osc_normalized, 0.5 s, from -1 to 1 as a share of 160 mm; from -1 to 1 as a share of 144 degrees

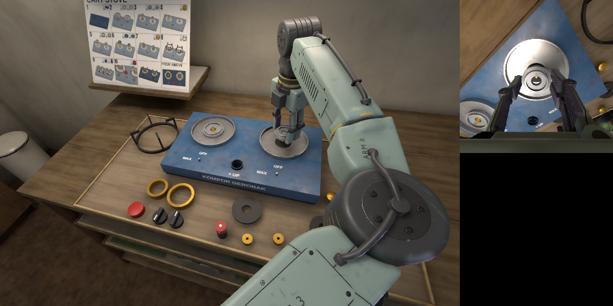R 830 126 125, 0 0 -100, -31 -95 0, 52. Base. Camera 390 -68 554, 49 46 -74, 62 -78 -8

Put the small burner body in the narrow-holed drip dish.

[0.001, 0.002, -0.169, 0.000, 0.000, 0.000, 0.30, 0.000, 0.000, 0.000]
